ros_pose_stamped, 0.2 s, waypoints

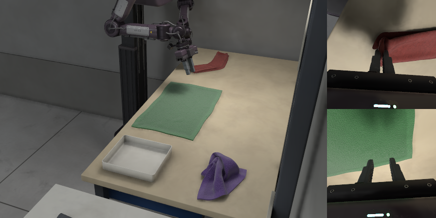R 375 -256 933, 37 -7 -93, 17 98 -1, 34. L 268 18 826, 24 -4 -97, 73 66 16, 5. Base. Camera 1020 -1910 1737, -38 78 -50, 90 44 0
right_pose: {position: {x: 0.3754, y: -0.2562, z: 0.9327}, orientation: {x: 0.085, y: 0.978, z: -0.019, w: 0.190}}
right_gripper: {position: 0.0342}
left_pose: {position: {x: 0.2677, y: 0.0182, z: 0.8260}, orientation: {x: 0.409, y: 0.904, z: 0.032, w: 0.120}}
left_gripper: {position: 0.0050}
base: {forward: 0.0000, left: 0.0000, turn_left: 0.000}

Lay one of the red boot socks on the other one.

right_pose: {position: {x: 0.3752, y: -0.2560, z: 0.9329}, orientation: {x: 0.085, y: 0.978, z: -0.019, w: 0.190}}
left_pose: {position: {x: 0.2840, y: 0.0303, z: 0.8526}, orientation: {x: 0.416, y: 0.903, z: 0.016, w: 0.108}}
left_gripper: {position: 0.0069}
base: {forward: 0.0000, left: -0.0001, turn_left: 0.000}
